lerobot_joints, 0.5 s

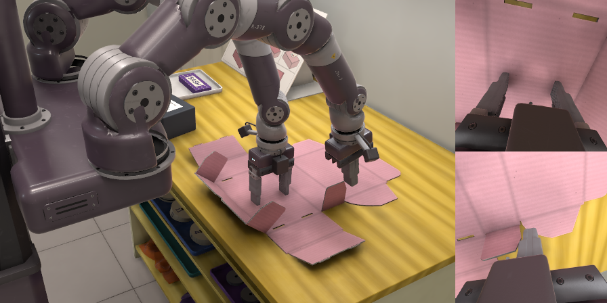R joints -8 56 36 51 1 24 -84, 586 -114 66, 22 4 -97, 97 2 22, 0. L joints -28 65 18 78 1 19 -62, 437 -11 15, 0 0 -100, -100 -2 0, 70. Torso joints 789. Base. Camera -151 -862 737, 42 75 -51, 87 -49 -1
{"right_j1.pos": -8.0, "right_j2.pos": 56.3, "right_j3.pos": 36.0, "right_j4.pos": 50.5, "right_j5.pos": 0.6, "right_j6.pos": 24.0, "right_j7.pos": -83.9, "right_grip.pos": 0, "left_j1.pos": -27.9, "left_j2.pos": 65.0, "left_j3.pos": 18.1, "left_j4.pos": 78.1, "left_j5.pos": 0.6, "left_j6.pos": 18.5, "left_j7.pos": -61.8, "left_grip.pos": 74, "t1.pos": 788.6, "forward.pos": 0.0, "left.pos": 0.0, "turn_left.pos": 0.0}

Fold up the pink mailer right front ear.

{"right_j1.pos": -8.5, "right_j2.pos": 49.2, "right_j3.pos": 43.0, "right_j4.pos": 57.4, "right_j5.pos": -0.4, "right_j6.pos": 13.2, "right_j7.pos": -82.6, "right_grip.pos": 0, "left_j1.pos": -27.8, "left_j2.pos": 66.6, "left_j3.pos": 18.3, "left_j4.pos": 77.1, "left_j5.pos": 1.0, "left_j6.pos": 18.0, "left_j7.pos": -62.5, "left_grip.pos": 74, "t1.pos": 787.6, "forward.pos": 0.0, "left.pos": -0.1, "turn_left.pos": 0.0}
